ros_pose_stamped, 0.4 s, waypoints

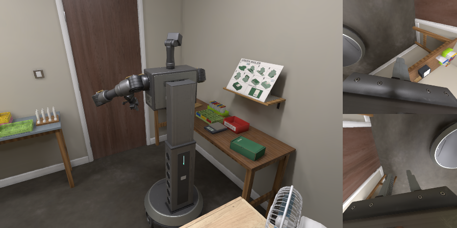R 497 -104 161, 26 23 -94, -91 -25 -32, 36. L 497 149 160, 35 -40 -85, 73 -45 51, 0. Base. Camera -1284 624 928, 82 -39 -41, -43 -90 -1
right_pose: {position: {x: 0.4970, y: -0.1036, z: 0.1609}, orientation: {x: -0.791, y: 0.585, z: -0.035, w: 0.174}}
right_gripper: {position: 0.0360}
left_pose: {position: {x: 0.4971, y: 0.1491, z: 0.1603}, orientation: {x: 0.849, y: 0.451, z: 0.062, w: 0.268}}
left_gripper: {position: 0.0000}
base: {forward: 0.0000, left: 0.0000, turn_left: 0.000}

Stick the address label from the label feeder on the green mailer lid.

right_pose: {position: {x: 0.5569, y: -0.1411, z: 0.1692}, orientation: {x: -0.654, y: 0.715, z: -0.093, w: 0.228}}
left_pose: {position: {x: 0.4972, y: 0.1490, z: 0.1601}, orientation: {x: 0.849, y: 0.451, z: 0.062, w: 0.268}}
